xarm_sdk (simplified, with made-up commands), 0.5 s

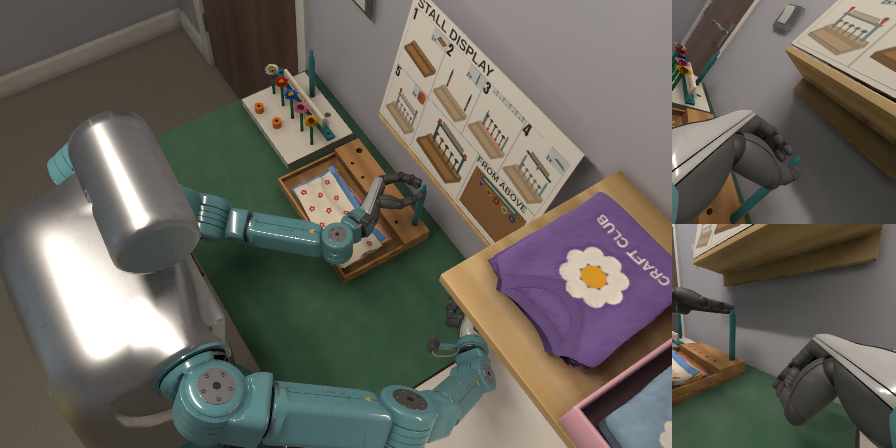R 611 -190 78, 8 74 -67, 90 24 37, 0, tips 21 44 80, 18 47 124, 6 44 75. L 655 28 189, 92 -37 -8, -37 -93 0, 18, tips 15 -30 124, 21 -63 125, 4 -63 126. Base. Camera 64 -550 1399, 28 42 -86, 85 -53 2
right.set_servo_cartesian([610.9, -190.1, 78.0, 151.2, -40.5, 124.3])
right.set_gripper_position(0)
right.move_thumb(21.1, 43.8, 80.4)
right.move_index(17.7, 47.4, 124.4)
right.move_middle(5.7, 43.5, 74.9)
left.set_servo_cartesian([655.2, 27.9, 189.2, 179.4, -85.7, -21.4])
left.set_gripper_position(156)
left.move_thumb(15.1, -30.4, 124.5)
left.move_index(20.7, -62.6, 125.4)
left.move_middle(4.4, -63.5, 125.7)
base.move(0.0, 0.0, 0.0)

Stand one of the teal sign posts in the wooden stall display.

right.set_servo_cartesian([610.7, -189.9, 77.5, 151.3, -40.5, 124.3])
right.move_thumb(21.1, 43.9, 80.5)
right.move_index(17.7, 47.4, 124.7)
right.move_middle(5.7, 43.5, 74.8)
left.set_servo_cartesian([661.6, 25.8, 191.2, 180.6, -85.3, -22.5])
left.set_gripper_position(47)
left.move_thumb(15.1, -36.4, 124.5)
left.move_index(20.7, -55.9, 125.6)
left.move_middle(4.4, -56.5, 125.8)
base.move(-0.1, 0.0, 0.0)
